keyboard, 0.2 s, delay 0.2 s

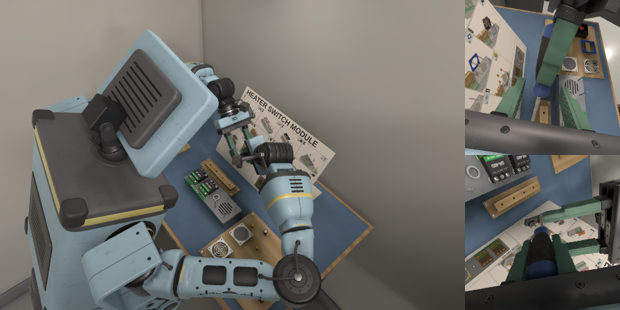R 80 762 646, -27 74 62, -39 -67 63, 29. L 63 767 673, 37 71 -60, -85 0 -52, 51. Base. Camera 973, 3 76 64, 100 -4 0

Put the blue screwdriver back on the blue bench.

R> x29 L> f1 s1 x40
